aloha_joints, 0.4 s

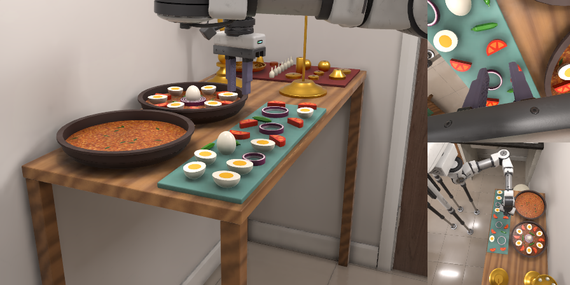R joints -42 94 90 119 -93 -88 20, 644 -131 128, 0 1 -100, 99 -14 0, 31. Torso joints 680. Base. Camera 75 839 411, 52 -78 -35, -84 -54 -2
[-0.725, 1.635, 1.578, 2.080, -1.624, -1.539, 0.354, 0.28, 0.680, 0.000, 0.000, 0.000]

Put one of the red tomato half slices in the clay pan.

[-0.553, 1.613, 1.617, 1.939, -1.591, -1.513, 0.608, 0.28, 0.673, 0.000, 0.000, 0.000]
